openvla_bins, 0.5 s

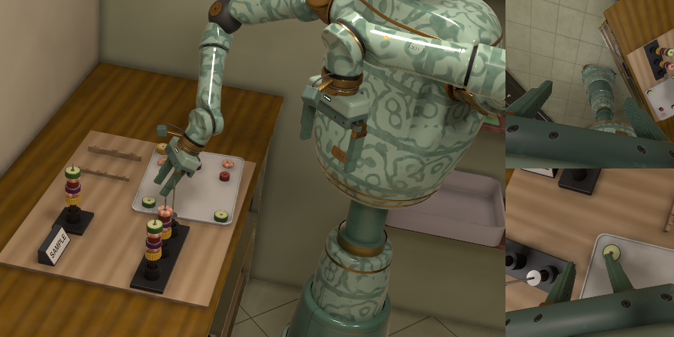R -235 44 2016, -56 78 28, -37 -54 76, 45. L 132 -35 1372, -12 83 54, -58 -50 64, 110. Base. Camera 1254, 12 -83 -54

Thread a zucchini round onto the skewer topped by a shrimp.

103 135 160 130 120 123 105 128 128 128 128 128 128 255 128 128 128
